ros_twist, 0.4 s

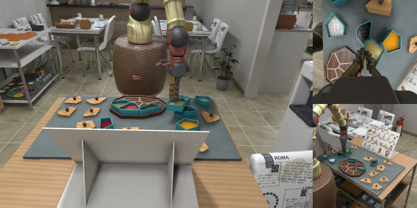R 555 233 115, 0 1 -100, 93 37 0, 3. Base. Camera 1496 195 599, -87 -4 -48, -7 100 3

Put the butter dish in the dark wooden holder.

twist: {linear: {x: -0.075, y: -0.210, z: 0.001}, angular: {x: 0.01, y: 0.00, z: 0.91}}
gripper: {position: 0.000}
cmd_vel: {linear: {x: 0.000, y: 0.000}, angular: {z: 0.000}}
